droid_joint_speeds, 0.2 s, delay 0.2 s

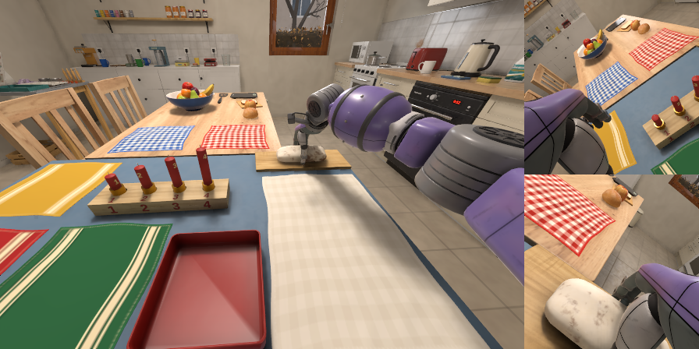R joints 130 22 -85 48 -111 61 -151, 787 -164 32, 1 0 -100, 100 2 1, 73, tips 15 3 125, 21 91 125, 4 92 125, -12 89 122. L joints 155 78 -63 97 90 -106 19, 459 416 287, 0 0 -100, -100 0 0, 96, tips 15 12 123, 21 -106 124, 4 -106 125, -13 -107 122. Torso joints 198. Base. Camera 236 -4 333, 82 -4 -57, -5 -100 0

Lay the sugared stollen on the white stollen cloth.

[0.02, 0.00, 0.00, 0.01, 0.01, 0.02, 0.00, 0.43, 0.000, 0.000, 0.000, 0.000, 0.000, 0.000, 0.000, 0.000, 0.000, 0.000, 0.000, 0.000, 0.00, 0.00, 0.00, 0.00, 0.00, 0.00, 0.00, 0.00, 0.000, 0.000, 0.000, 0.000, 0.000, 0.000, 0.000, 0.000, 0.000, 0.000, 0.000, 0.000, 0.000, 0.000, 0.000, 0.00]
